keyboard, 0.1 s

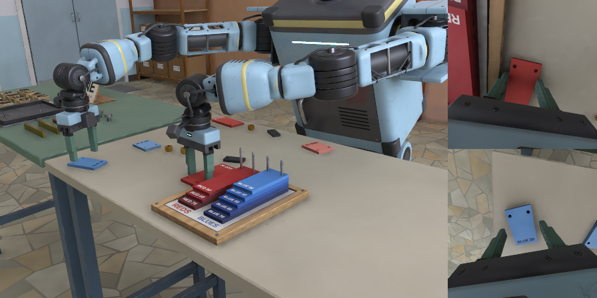R -402 397 1144, 0 100 2, 44 -1 90, 69. L -77 418 1004, 0 100 1, -67 -1 75, 55. Base. Camera 434, -2 33 94, 100 5 0

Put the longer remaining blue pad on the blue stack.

L> d1 r7 s1 x15
